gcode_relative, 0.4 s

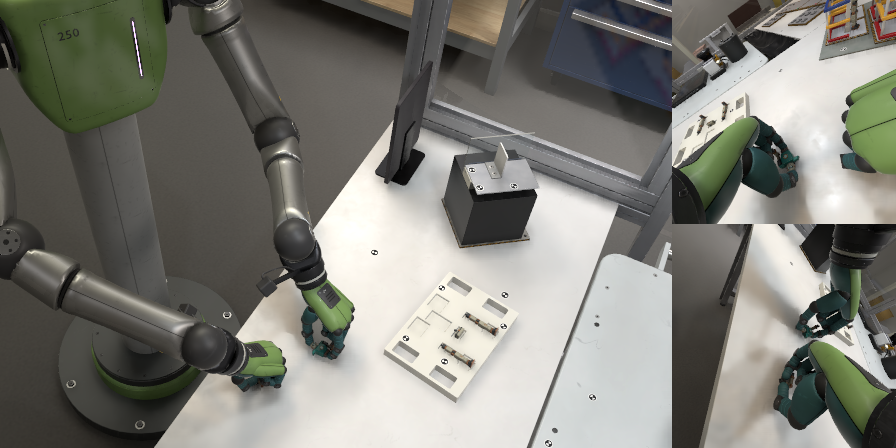R 630 2 -2, 12 -5 -99, 0 100 -5, 0, tips 18 36 106, 19 56 108, 6 45 63, -10 43 56, -22 42 51. L 636 131 17, 5 -17 -98, -94 -35 1, 19, tips 15 -23 124, 15 -71 125, 6 -43 67, -10 -40 59, -21 -40 54. Camera 1221 -334 1241, -51 41 -76, 57 82 6

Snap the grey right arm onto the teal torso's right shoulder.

T1 G91 G1 X-0.2 Y2.2 Z21.1 A1.0 B-0.1 C-0.5 S0.4
T2 G91 G1 X-0.3 Y-0.1 Z2.7 A0.0 B0.0 C0.0 S4.4
T2 M100 (middle) 0.0 -1.0 -1.5
T2 M100 (ring) 0.1 -0.7 -1.4
T2 M100 (little) -0.2 -0.4 -1.2
